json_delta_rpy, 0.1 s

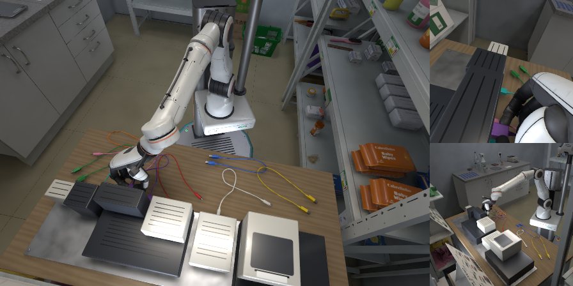R 531 -443 97, 34 -7 -94, -54 -83 -14, 3, tips 20 49 153, 26 84 155, 9 64 90, -14 60 80, -31 59 72. Base. Camera 866 -269 810, -54 18 -82, 23 97 5

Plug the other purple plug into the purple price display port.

{"arm": {"position": {"x": -0.5, "y": -0.5, "z": 0.3}, "rotation": {"roll": -2.6, "pitch": 1.1, "yaw": 0.0}, "grip": 0.00}}
